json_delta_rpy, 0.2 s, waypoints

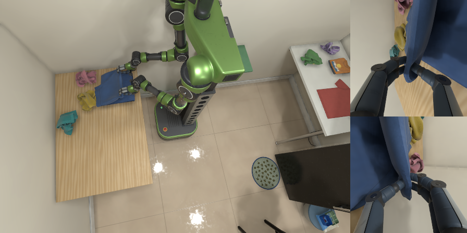R 499 -265 130, 88 -1 -48, 48 -1 88, 4, tips 0 -13 143, 12 8 146, -12 7 147. L 500 -66 131, 88 0 -48, -48 0 -88, 3, tips 0 11 142, 12 -9 147, -12 -9 147. Base. Camera 300 579 1524, -13 -27 -95, -98 17 9

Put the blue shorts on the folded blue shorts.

{"right": {"position": {"x": -22.0, "y": 0.0, "z": -20.2}, "rotation": {"roll": 0.0, "pitch": -1.3, "yaw": 0.2}, "grip": 0.00, "thumb": {"thumb_x": 0.0, "thumb_y": 27.6, "thumb_z": -15.7}, "index": {"index_x": 0.0, "index_y": -22.9, "index_z": -12.5}, "middle": {"middle_x": 0.0, "middle_y": -24.8, "middle_z": -13.9}}, "left": {"position": {"x": -21.6, "y": 0.7, "z": -20.9}, "rotation": {"roll": 0.0, "pitch": -1.2, "yaw": -0.6}, "grip": 0.00, "thumb": {"thumb_x": 0.0, "thumb_y": -26.2, "thumb_z": -14.6}, "index": {"index_x": 0.0, "index_y": 25.3, "index_z": -14.3}, "middle": {"middle_x": 0.0, "middle_y": 24.0, "middle_z": -13.4}}, "base": {"forward": -0.2, "left": -0.2, "turn_left": 0.0}}
